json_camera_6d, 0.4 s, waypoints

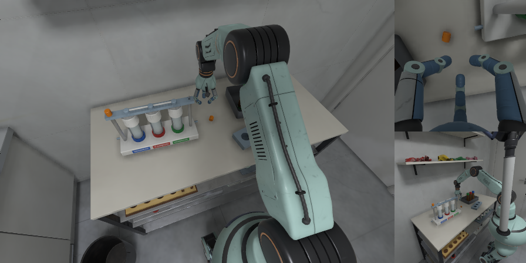R 36 -156 860, 0 58 82, -90 -37 25, 35, tips 0 -25 146, 22 13 147, -22 13 147. Base. Head -19 55. Camera 747, 0 -57 -82
{"arm": {"position": [0.036, -0.156, 0.860], "rotation": [-0.446, 0.731, -0.516, -0.895, -0.366, 0.254], "gripper": 0.035, "thumb": [0.000, -0.025, 0.146], "index": [0.022, 0.013, 0.147], "middle": [-0.022, 0.013, 0.147]}, "base": [0.000, 0.000, 0.000], "head": [-0.333, 0.961]}

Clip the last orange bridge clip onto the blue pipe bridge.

{"arm": {"position": [0.084, -0.119, 0.924], "rotation": [-0.461, 0.727, -0.508, -0.887, -0.375, 0.269], "gripper": 0.035, "thumb": [0.000, -0.026, 0.146], "index": [0.022, 0.013, 0.147], "middle": [-0.021, 0.013, 0.147]}, "base": [0.000, 0.000, 0.000], "head": [-0.333, 0.960]}
